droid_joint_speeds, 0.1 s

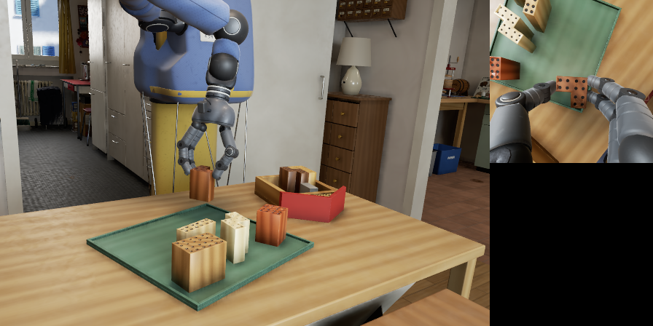R joints 109 43 -128 109 -71 -12 -59, 758 -383 137, 18 -26 -95, -84 -54 -1, 50, tips 0 -36 176, 15 36 178, -15 36 178. Torso joints 755. Camera 1643 -867 405, -80 55 -24, 55 83 5

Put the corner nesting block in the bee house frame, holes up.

[0.08, -0.23, 0.17, 0.06, -0.11, 0.17, -0.18, 0.77, 0.000, 0.000, 0.000, 0.000, 0.000, 0.000, 0.000, 0.000, 0.000, -0.001]
